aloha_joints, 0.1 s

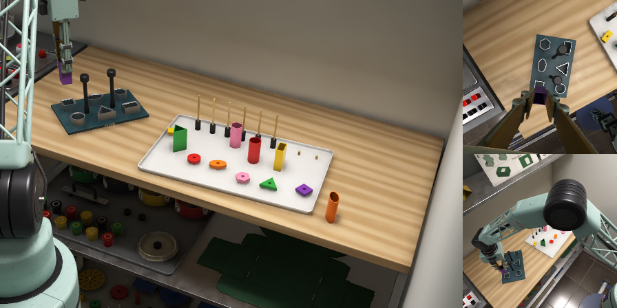R joints -29 42 88 0 51 66, 781 406 1029, -1 -1 -100, -60 -80 1, 30. Torso joints 151. Base. Camera -691 -732 1987, 76 29 -57, 40 -91 7
[-0.498, 0.730, 1.535, -0.008, 0.887, 1.146, 0.17, 0.151, 0.000, 0.000, 0.000]

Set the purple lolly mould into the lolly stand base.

[-0.496, 0.750, 1.560, 0.000, 0.831, 1.138, 0.00, 0.151, 0.000, 0.000, 0.000]
